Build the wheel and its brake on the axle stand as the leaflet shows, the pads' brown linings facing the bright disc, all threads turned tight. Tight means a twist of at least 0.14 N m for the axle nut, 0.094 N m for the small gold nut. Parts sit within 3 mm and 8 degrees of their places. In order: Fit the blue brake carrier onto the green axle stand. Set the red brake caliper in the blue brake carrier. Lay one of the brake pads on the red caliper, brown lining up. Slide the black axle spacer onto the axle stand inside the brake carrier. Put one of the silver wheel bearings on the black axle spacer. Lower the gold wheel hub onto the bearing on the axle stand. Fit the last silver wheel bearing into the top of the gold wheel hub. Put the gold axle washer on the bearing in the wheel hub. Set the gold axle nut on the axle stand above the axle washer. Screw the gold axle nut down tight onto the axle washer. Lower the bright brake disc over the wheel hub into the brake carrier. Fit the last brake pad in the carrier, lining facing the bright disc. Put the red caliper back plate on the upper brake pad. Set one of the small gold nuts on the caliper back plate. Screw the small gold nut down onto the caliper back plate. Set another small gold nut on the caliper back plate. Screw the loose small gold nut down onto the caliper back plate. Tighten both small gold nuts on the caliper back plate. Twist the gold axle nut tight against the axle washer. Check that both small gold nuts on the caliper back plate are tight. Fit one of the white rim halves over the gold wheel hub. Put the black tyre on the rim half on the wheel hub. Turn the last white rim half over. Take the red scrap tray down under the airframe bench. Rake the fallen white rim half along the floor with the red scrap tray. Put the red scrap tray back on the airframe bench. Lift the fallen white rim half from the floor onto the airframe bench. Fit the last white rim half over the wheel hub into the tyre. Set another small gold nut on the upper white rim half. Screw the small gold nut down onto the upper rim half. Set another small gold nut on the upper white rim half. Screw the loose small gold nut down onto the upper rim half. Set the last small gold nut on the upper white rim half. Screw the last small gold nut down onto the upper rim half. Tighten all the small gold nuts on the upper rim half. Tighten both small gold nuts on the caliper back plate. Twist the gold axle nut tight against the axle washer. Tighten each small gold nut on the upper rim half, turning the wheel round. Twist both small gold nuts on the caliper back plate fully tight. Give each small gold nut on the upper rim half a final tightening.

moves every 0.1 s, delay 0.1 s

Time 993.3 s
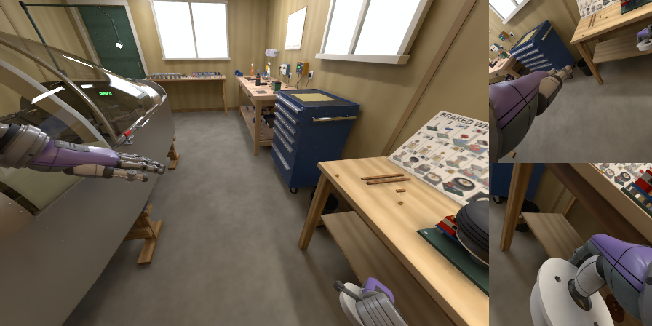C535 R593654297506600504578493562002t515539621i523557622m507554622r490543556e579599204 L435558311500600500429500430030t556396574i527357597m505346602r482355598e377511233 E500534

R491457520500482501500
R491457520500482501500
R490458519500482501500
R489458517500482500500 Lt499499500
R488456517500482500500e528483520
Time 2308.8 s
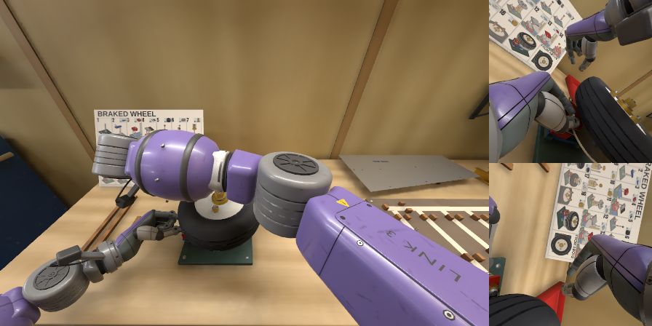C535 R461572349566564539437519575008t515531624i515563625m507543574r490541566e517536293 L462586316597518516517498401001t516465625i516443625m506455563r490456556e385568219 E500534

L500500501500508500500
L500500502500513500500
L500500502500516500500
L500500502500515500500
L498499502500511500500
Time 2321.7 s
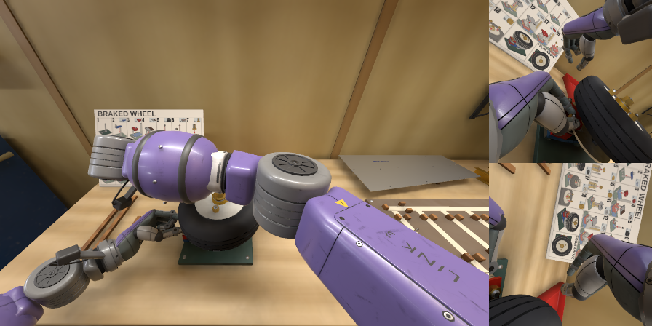C535 R461572348566564539437519575008t515531624i515563625m507543574r490541566e517536293 L463586315598517512512500401001t516466624i516444624m507455563r489457556e387571218 E500534

hold
L501500499500501500500
hold
hold
L501500500500502500500t504465482i506530483
L501500501500505500500
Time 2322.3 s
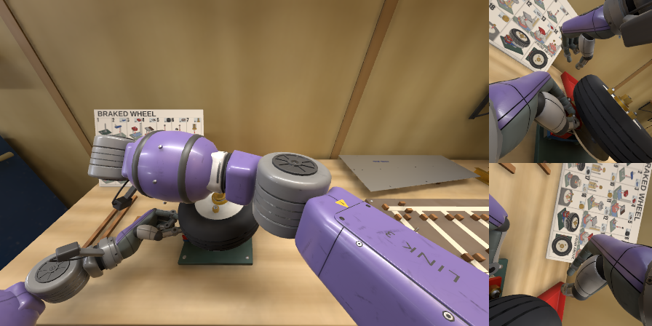C535 R461572348566564539437519575008t515531624i515563625m507543574r490541566e517536293 L463586315598517509509500400001t515465624i516444625m507455563r489457556e387572219 E500534

L501500501500508500500t505464482i507531483
L501500501500509500500
L501499501500508500500
L501499501500506500500
hold
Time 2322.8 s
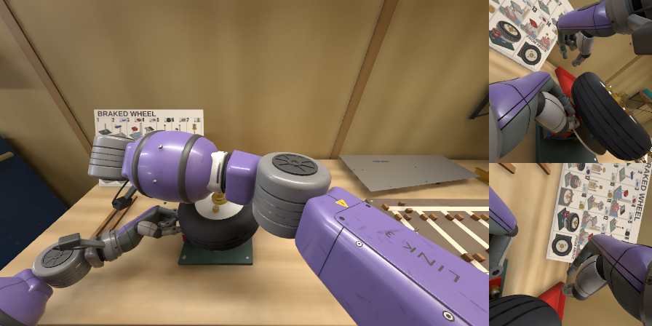C535 R461572348566564539437519575008t515531624i515563625m507543574r490541566e517536293 L463586315598517497497500400001t516466624i516444624m507455563r489457556e389574223 E500534

hold
L501500499500501500500
hold
hold
L501499500500502500500
L501500500500505500500
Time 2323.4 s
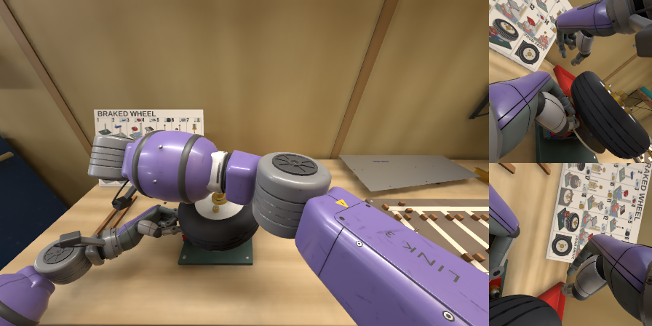C535 R461572348566564539437519575008t515531624i515563625m507543574r490541566e517536293 L463586315598517495495500400001t516466624i516444624m507455563r489457556e389574224 E500534

L501500501500508500500e501500511
L501500501500509500500
L501499501501508500500
L501499500501506500500
L501499500500504500500
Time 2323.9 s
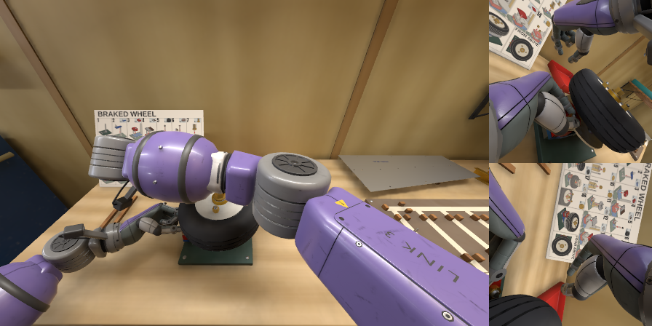C535 R461573348566564539437519575008t515531624i515563625m507543574r490541566e517536293 L463586316597517484484500401001t516466624i516444624m507455563r489457556e390576229 E500534

hold
hold
Lt503471488i505524489
L501500499500499501500t501490497i502509497
L501500499500498501500t500501500i500499500
L501499499500497500500t500501500i500499500
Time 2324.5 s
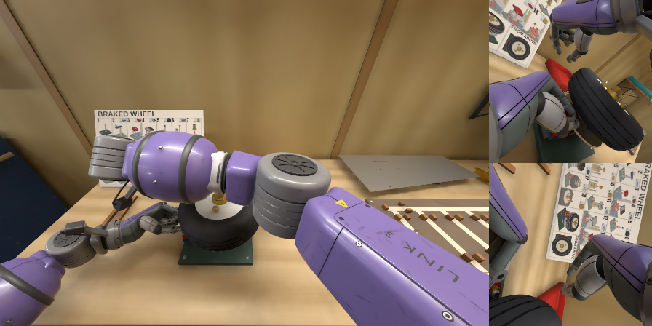C535 R461572348566564539437519575008t515531624i515563625m507543574r490541566e517536293 L463586316597517482481500402002t516466624i516443625m507455563r489457556e390576230 E500534

L500499498500494500500t500501500i499499500
L498500498500492500500t501502500i500499500
L495499498500491500500t501503499i500497499
L493499499500491500500
L491498499500492500500t500502500m500500501
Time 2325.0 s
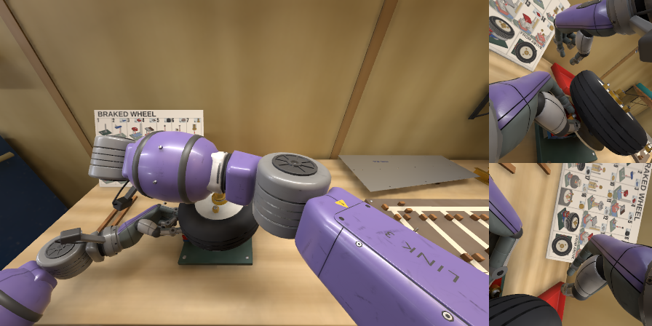C535 R461572348566564539437519575008t515531624i515563625m507543574r490541566e517536293 L462586315598517492492500400007t516469624i516440625m507455563r489457556e389574225 E500534

L490498499500494500500i499499501m500501505r500502504
L494499499500497500500t499500500i499499501m500501504r500501505
Lt499499500m500501507r500501505
Li500499500r501501505
Lm499500505r501501504
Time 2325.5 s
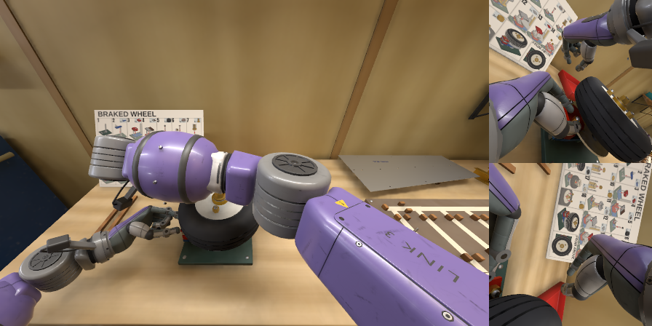C535 R461572348566564539437519575008t515531624i515563625m507543574r490541566e517536293 L459585315598517501501500400009t515471624i515437625m507457568r489458561e388572220 E500534

L498500500r500501504
L493499500m500500502r500501502
L487498500
L484498500
L484497501
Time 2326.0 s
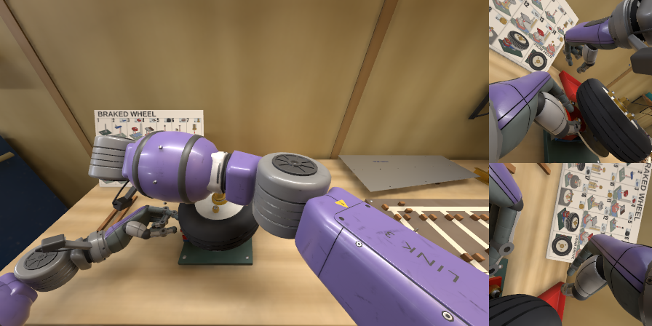C535 R461572348566564539437519575008t515531624i515563625m507543574r490541566e517536293 L456585315598517501501500400009t515470624i515436625m506457574r490460566e387572220 E500534

L491498507500503500500e499499510
L499500513500507500500e500502522
L502501517500509500500e503505529
L503501518500510500500e506506530
L503500517500509500500
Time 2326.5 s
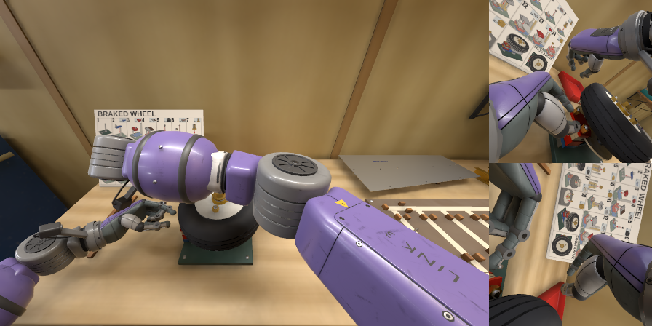C535 R461572348566564539437519575008t515531624i515563625m507543574r490541566e517536293 L452584319598517493493500400009t515470624i515436625m507457574r490460566e388573226 E500534

L503500517500509500500
L503501517500509500500
L503501517500509500500
L504502511500509501500
L506501505500509501500
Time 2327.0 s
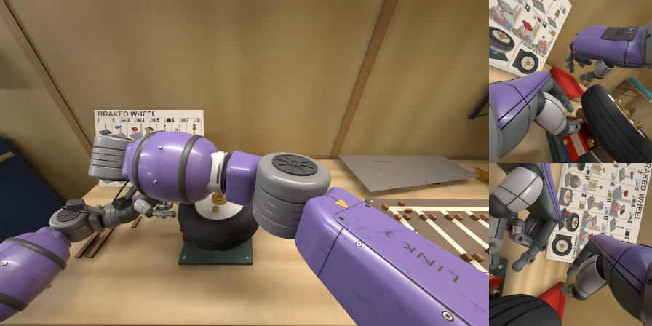C535 R461572348566564539437519575008t515531624i515563625m507543574r490541566e517536293 L454585328596517476476500403009t515470624i515436625m507457574r490460566e393576242 E500534

L507501502500509500500
L506501501500509500500
L506501501500509500500
L506501501500508500500
L507501502500509500500
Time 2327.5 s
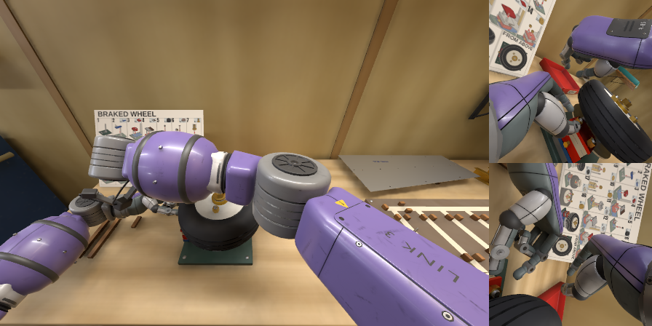C535 R461572348566564539437519575008t515531624i515563625m507543574r490541566e517536293 L457585329590517461460500408009t515470624i515436625m507457574r490460566e398577252 E500534

L507501502500508500500
L505500501500505500500
hold
hold
hold
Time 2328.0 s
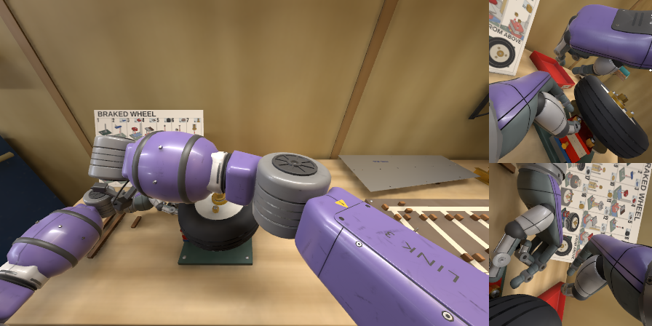C535 R461572348566564539437519575008t515531624i515563625m507543574r490541566e517536293 L459586329586517451451500413009t515470624i515436625m507457574r490460566e401577258 E500534

L502501499
L504501497
L506501495
L507501495500500501500
L506501496
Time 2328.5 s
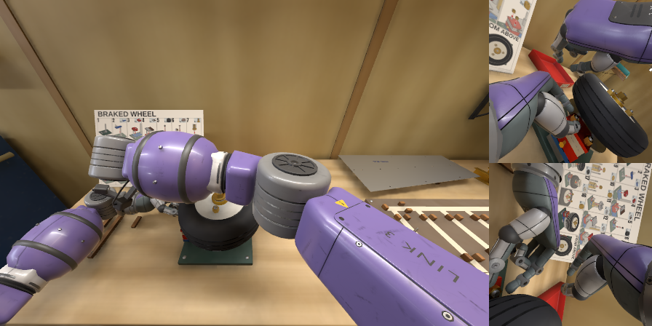C535 R461572348566564539437519575008t515531624i515563625m507543574r490541566e517536293 L461586327586517452451500413009t515470624i515436625m507457574r490460566e401577257 E500534

L504501498
L502501499
hold
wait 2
Lt500496500i500504500
hold
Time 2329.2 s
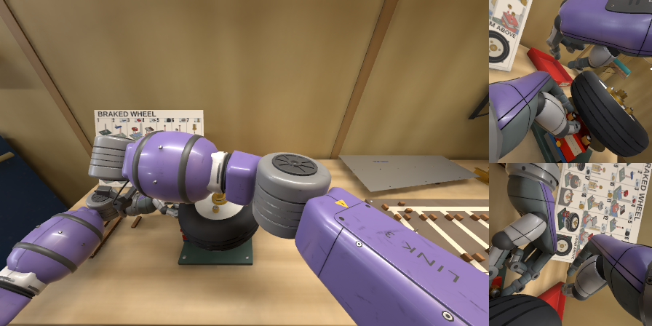C535 R461572348566564539437519575008t515531624i515563625m507543574r490541566e517536293 L462586326586518451451499413009t515470624i515436625m507457574r490460566e401578256 E500534

Lt500496500i500504500
Lt500496500i501504500
Lt500496500i501504500
Lt500495499i501505499
Lt502482493i503518493m500500498r500500498
Lt503470486i505529485m500500497r500500497
Lt504467483i506532482m500500497r500500497
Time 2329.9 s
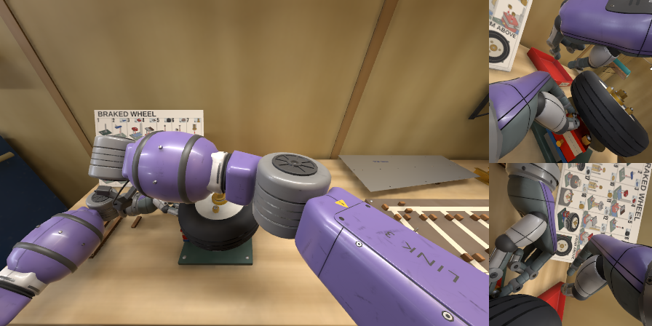C535 R461572348566564539437519575008t515531624i515563625m507543574r490541566e517536293 L462586326586518451451499413000t516465624i516441625m507457573r490460565e401578256 E500534

Lt504467483i506533481m500500497r500500497
Lm500500497r500500497
Lm500500497r500500497
Lm500500497r500499497
hold
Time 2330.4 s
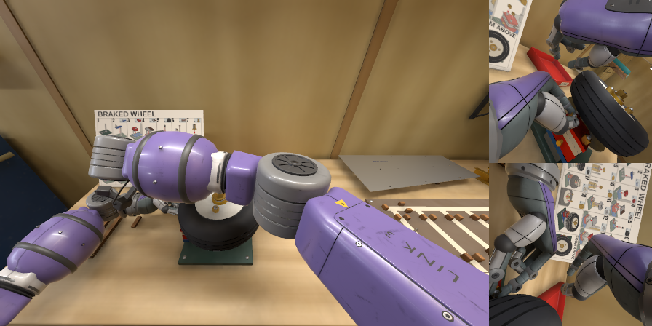C535 R461572348566564539437519575008t515531624i515563625m507543574r490541566e517536293 L463586326586518451451499413000t515463624i516442625m507457568r490460560e401578256 E500534

Lm500500497r500499498
hold
Lm500499497r500499498
hold
hold
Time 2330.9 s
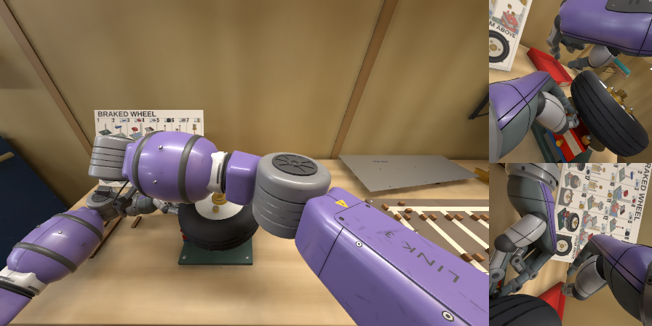C535 R461572348566564539437519575008t515531624i515563625m507543574r490541566e517536293 L463586326586518451451499413000t515463624i516442625m507456564r490458557e401578256 E500534

L500500500499503500500
L501499501500507500500
L501500502500510500500
L502500502500512500500
L502500501500511500500
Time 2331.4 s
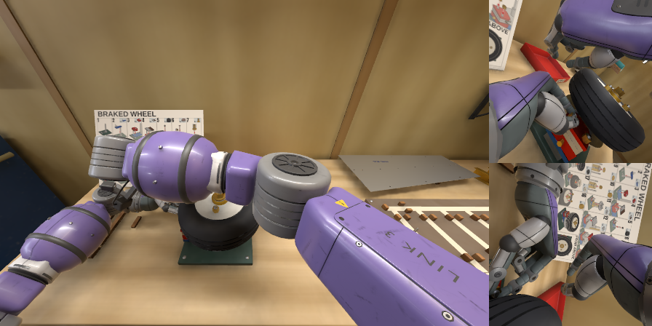C535 R461572348566564539437519575008t515531624i515563625m507543574r490541566e517536293 L463586327580517443442499419000t515463624i516442625m507456563r490458556e403577260 E500534

L501500501500509500500
L501500500
L501500499500502500500
hold
hold
L501499500500503500500t505466483m500499500r500499500
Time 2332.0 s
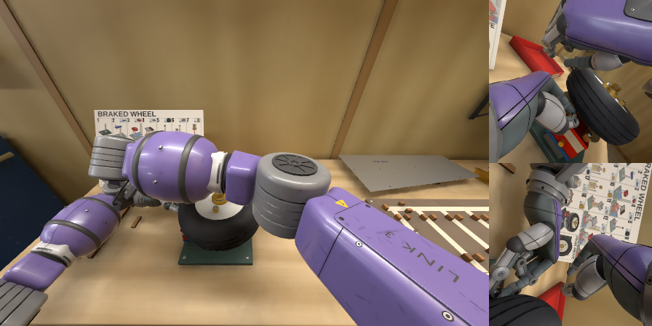C535 R461572348566564539437519575008t515531624i515563625m507543574r490541566e517536293 L463586327574517435434499425000t515464624i516443625m507456563r490458556e408576267 E500534

L501499500500506500500
L502500501500510500500
L502500501501511500500
L502500501501510500500
L501500500500508500500t506465482i507533481
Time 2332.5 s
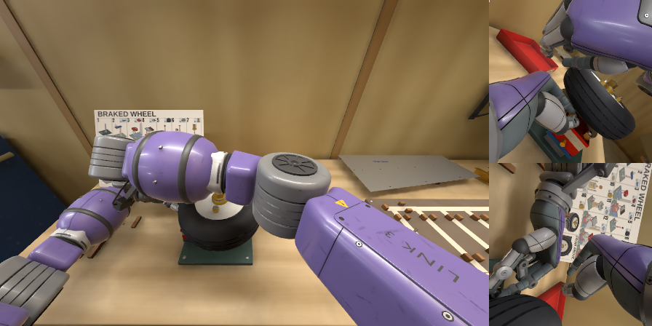C535 R461572348566564539437519575008t515531624i515563625m507543574r490541566e517536293 L463586327564517425424499435000t516464624i516443625m507455563r490457556e413573274 E500534

L501499500500505500500
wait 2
Lt504473488i505526488
Lt501490497i501509497
L500499499t500501500i500499500
Lt500501500
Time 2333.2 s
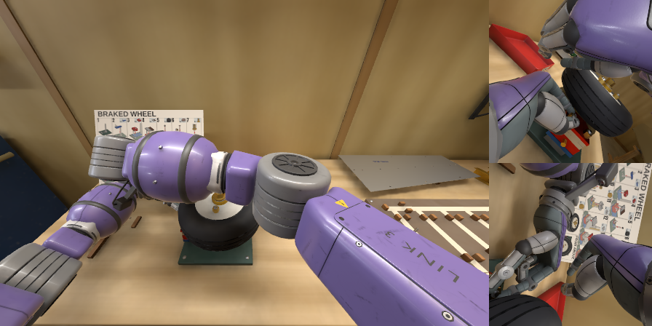C535 R461572348566564539437519575008t515531624i515563625m507543574r490541566e517536293 L463586327560517422421500439002t515465624i516442625m507455563r490457556e416571278 E500534

Lt501502500i500499500
Lt501502500i500499500
Lt501503500i500498500
Li500498499
Li500498499
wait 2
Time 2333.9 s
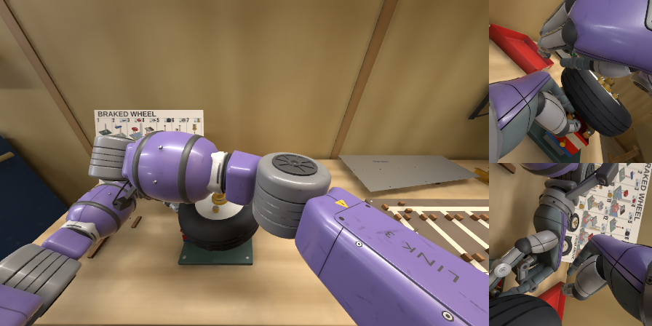C535 R461572348566564539437519575008t515531624i515563625m507543574r490541566e517536293 L463586327560517422421500439008t516469624i516438624m507455563r490457556e416571278 E500534

Li499499501
hold
L499499500500496500500t500501500m500500502r500501502
L498499499500491500500t499501500i500501500m500499503r500502504
L497500498500483500500r500502504e472511467
L497501497500476500500i500502500m500500502
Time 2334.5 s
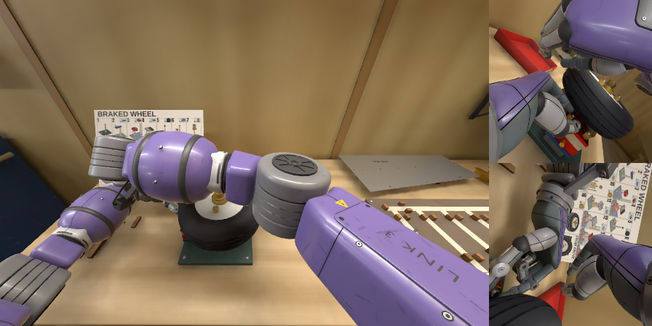C535 R461572348566564539437519575008t515531624i515563625m507543574r490541566e517536293 L463586327566517427426500433009t516470624i515437625m507454565r490459559e413573274 E500534

L496501495499469500500i500501500
L496500494499464500500m500503504r500500503
L497500493500462500500i500499500m499501504r500500504
L498499492500463500500m499499504r500501504
L499500493500466499500m499499503
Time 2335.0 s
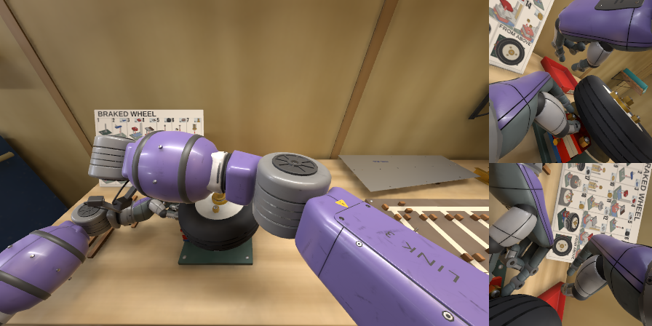C535 R461572348566564539437519575008t515531624i515563625m507543574r490541566e517536293 L462586326595518476476499403008t515470624i515437625m506456570r490459564e395578245 E500534

L500499495500471499500m500500502r500500502
L500500497500478499500m500500502
L500500498501486499500m500500502
hold
L500500500500498500500m500501501
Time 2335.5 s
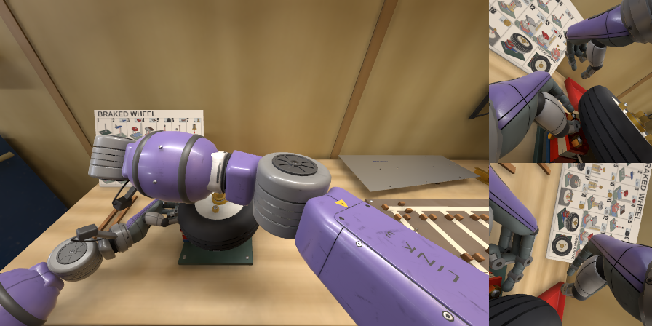C535 R461572348566564539437519575008t515531624i515563625m507543574r490541566e517536293 L462586325597517515516499401009t515470624i515437625m506456573r490460566e388573227 E500534

Lm500501501
hold
Lt500498500i500502500
L501501500t499496500i500505500
L501501501
Lt500496500i501505500
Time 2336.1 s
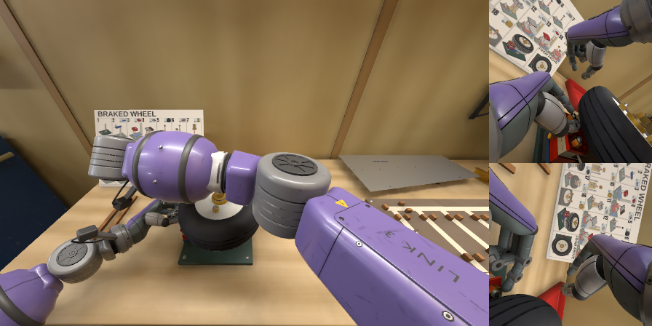C535 R461572348566564539437519575008t515531624i515563625m507543574r490541566e517536293 L462586325597517516516499401006t515468624i516439625m506457574r490460566e387572227 E500534

Lt500496500i500499500
Lt501494498i501507498m500500499
Lt502481492i503521491m500500497r500500497
Lt504469485i506532483
Lt504467484i507533482m500500497r500500497
Lt503474489i505526487m500500497r500500497
Lt502482493i504518492m500500497
